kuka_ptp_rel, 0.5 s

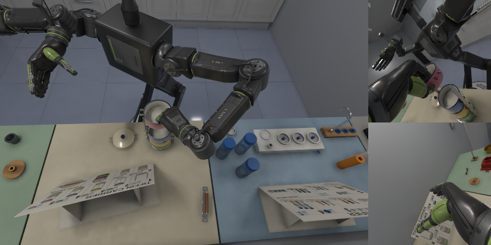R joints 108 32 -67 134 -128 88 -13, 410 23 1333, 45 87 -23, 85 -49 -18, 96, tips 15 -12 123, 21 106 124, 4 106 125, -13 107 122, -28 104 102. L joints 3 110 -9 106 -10 95 74, 256 317 1146, -18 -43 -89, 37 81 -46, 3, tips 15 -35 124, 21 -56 125, 4 -49 125, -12 -49 122, -27 -60 109. Torso joints 462. Base. Camera 557 499 1764, -45 -18 -87, -48 87 7

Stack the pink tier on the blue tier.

L: PTP_REL {A1 -4.53, A2 -0.74, A3 3.71, A4 0.91, A5 -1.16, A6 0.29, A7 -1.25}
L: GRIP(0.0)
